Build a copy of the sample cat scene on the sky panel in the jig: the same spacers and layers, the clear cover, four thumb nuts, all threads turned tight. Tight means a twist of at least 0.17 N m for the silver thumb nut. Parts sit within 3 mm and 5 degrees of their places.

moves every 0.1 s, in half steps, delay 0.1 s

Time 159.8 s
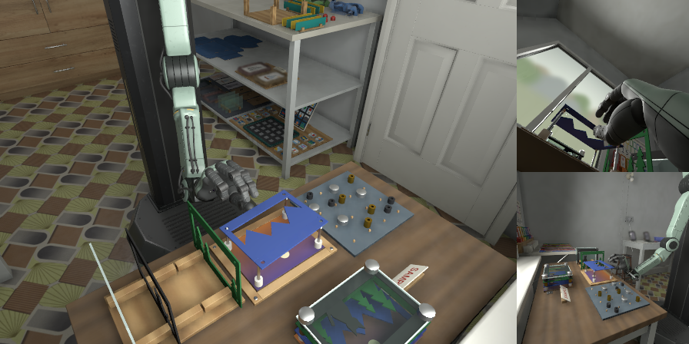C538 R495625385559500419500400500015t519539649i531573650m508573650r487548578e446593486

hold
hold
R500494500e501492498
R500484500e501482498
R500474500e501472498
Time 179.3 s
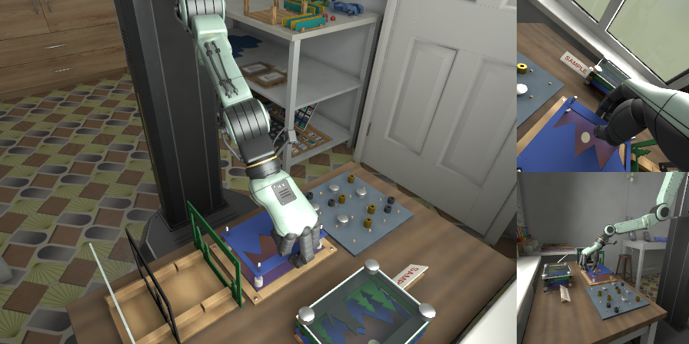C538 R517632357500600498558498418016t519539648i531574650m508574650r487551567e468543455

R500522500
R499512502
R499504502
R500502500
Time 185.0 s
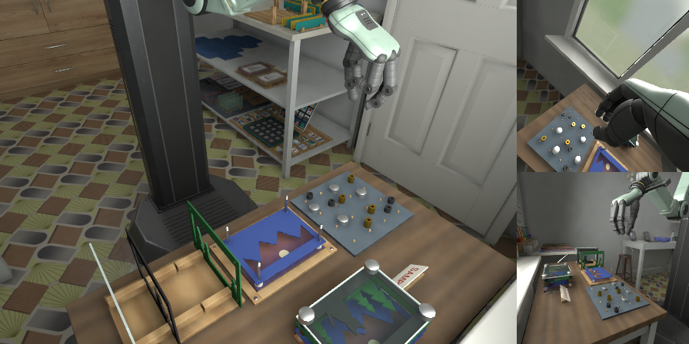C538 R552572404500600499572499431020t520536648i531575650m508576650r487549580e468539479

hold
hold
hold
hold
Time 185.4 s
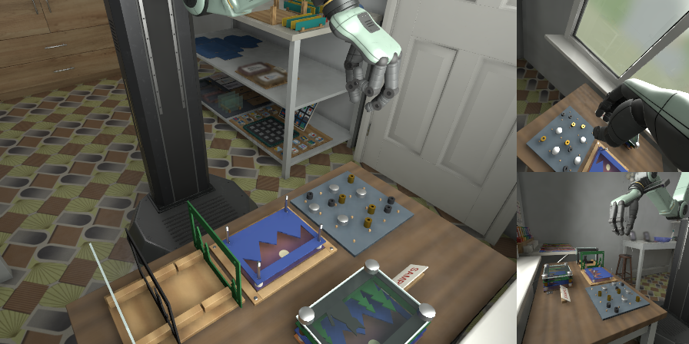C538 R553573403500600500572500431020t520536648i531575650m508576650r487549580e468539478

R501508498e500506500
R501520498e500518500
R500528500e500530500
R499536502e500538500
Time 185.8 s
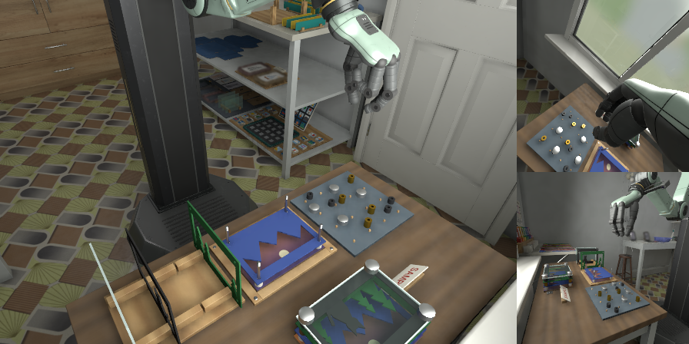C538 R553575403500600500572500431020t520536648i531575650m508576650r487549580e468541478

R500544500e500542500
R500554500e497544501
R500550500e499542502
R500542500e500540500
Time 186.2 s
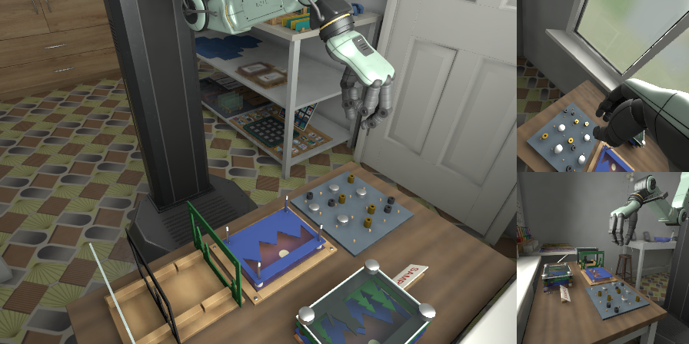C538 R553585403500600500572500431020t520536648i531575650m508576650r487549580e468550479

R500538500e500540500
R500540500e500540500
R500538500e500540500
R500538500e500540500
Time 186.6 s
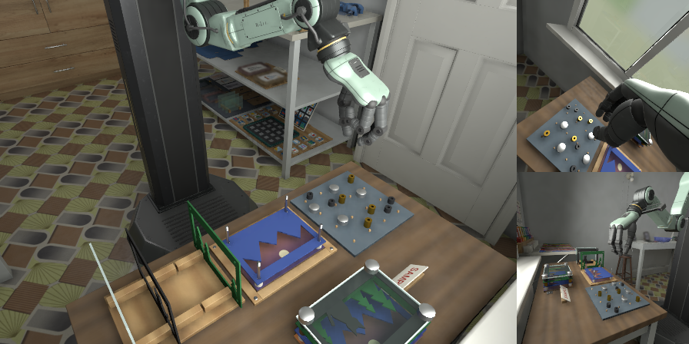C538 R553594403500600500572500431020t520536648i531575650m508576650r487549580e468559479

R500540500e500540500
R500540500e500540500
R500538500e500540500
R500538500e500540500
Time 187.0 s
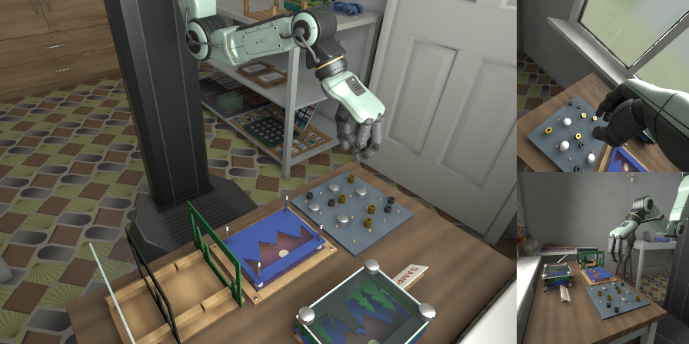C538 R553603403500600500572500431020t520536648i531575650m508576650r487549580e468568479

R500540500e500540500
R500542500e500540500
R500540500e500540500
R500538500e500540500
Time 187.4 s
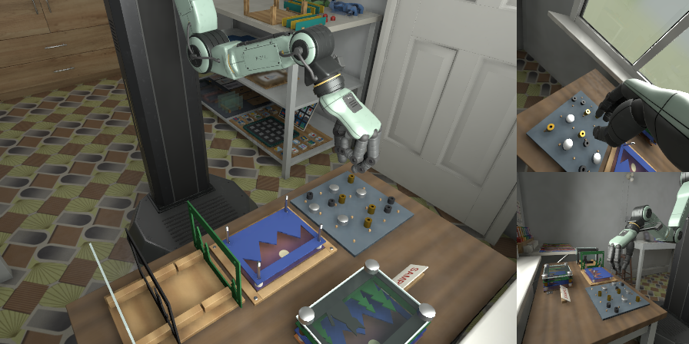C538 R553612403500600500572500431020t520536648i531575650m508576650r487549580e468577479

R500536500e500540500
R500532500e501540498
R500522500e503534499
R500510500
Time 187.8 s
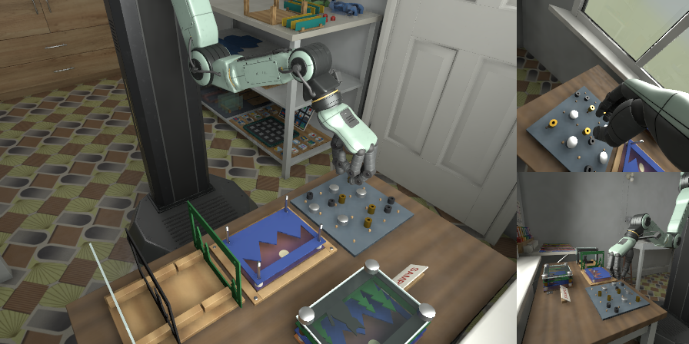C538 R553620403500600500572500431020t520536648i531575650m508576650r487549580e468586479

hold
hold
hold
R497508503
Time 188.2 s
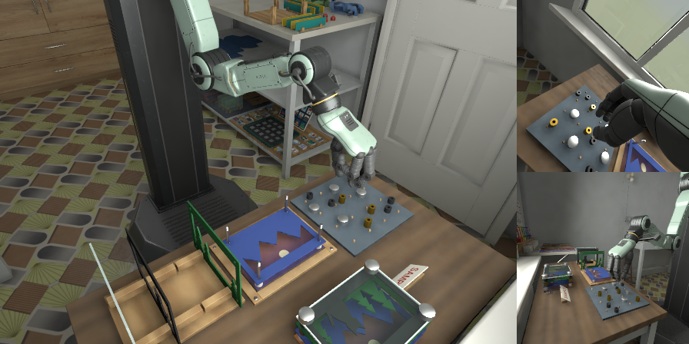C538 R553621403500600500572500431020t520536648i531575650m508576650r487549580e468588478

R496516505
R496526505
R497534503
R497530503
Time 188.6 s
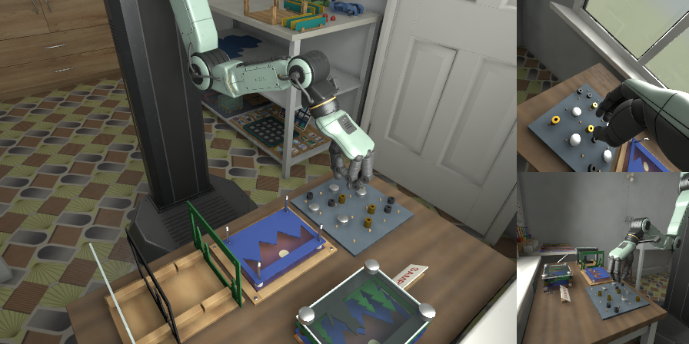C538 R552625404500600500572500431020t520536648i531575650m508576650r487549580e467589479

R497520501
hold
hold
R500500500
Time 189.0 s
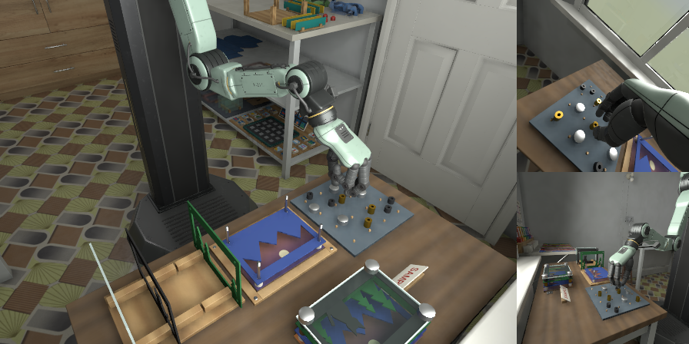C538 R552629404500600500572500431020t520536648i531575650m508576650r487549580e466589480

hold
hold
R501508498
R503516497
R503524497
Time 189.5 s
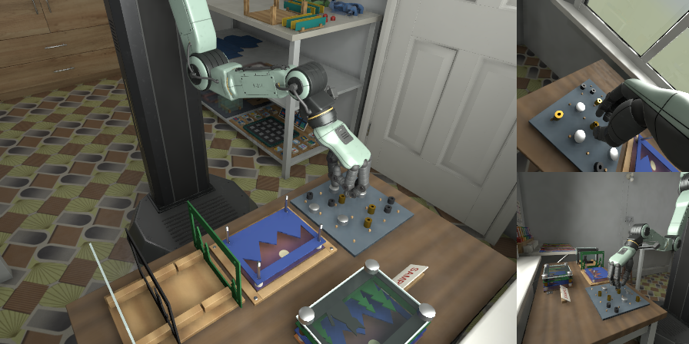C538 R552631404500600500572500431020t520536648i531575650m508576650r487549580e466589480

R503530499
R500528500
R500520500
R500510500
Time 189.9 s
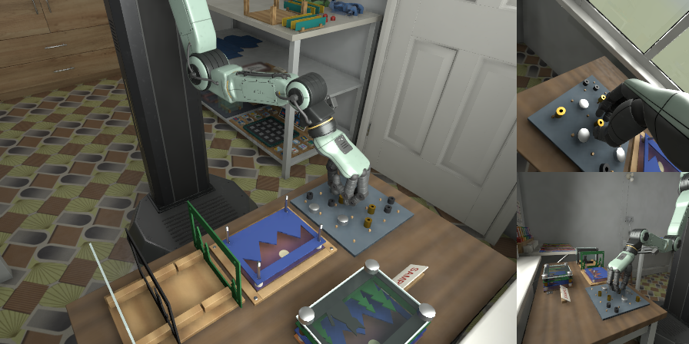C538 R552636404500600500572500431020t520536648i531575650m508576650r487549580e466589481

hold
hold
Rt500503500i500495500m500497500
Rt500505500i500494500m500495500
Ri500493499m500495500
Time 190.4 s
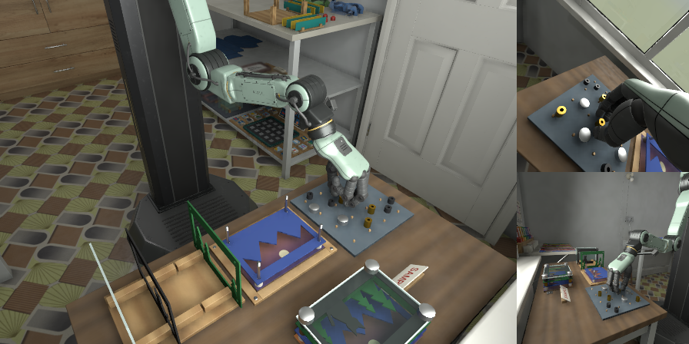C538 R552637404500600500572500431019t520537649i531574650m508575650r487549580e466589481

Rt500504500i500493499m500495500
Rt500504500i500494500m500495500
Rt500499500m500499500
Rt500502499i500500499m500499499r500500499
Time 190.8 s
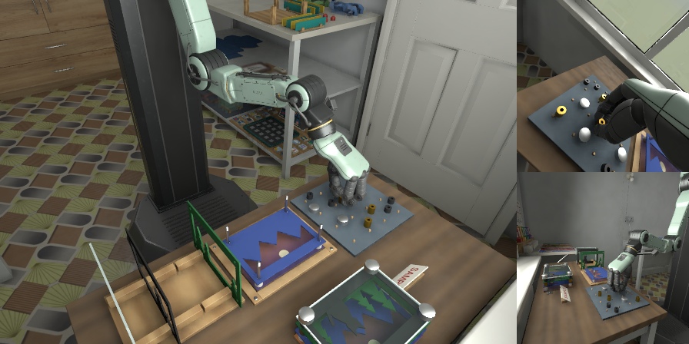C538 R552637404500600500572500431007t520541649i531566650m508570650r487549580e466589481

Rt500508497i499498498m500497498r500500497
Rt501512496i499497498m499495497r500500496
Rt501509498i499497499m499496498
Rr500500497
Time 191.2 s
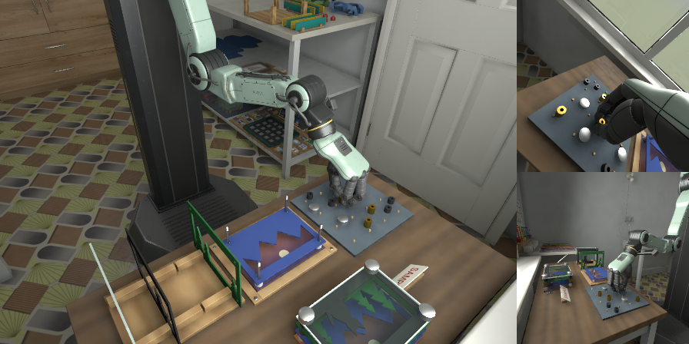C538 R552637404500600500572500431006t520543648i531566649m508569650r487549577e466589481

Ri499496499r500500497
Rt500507498r500500497
Rm500496499r500500497
Rr500501497
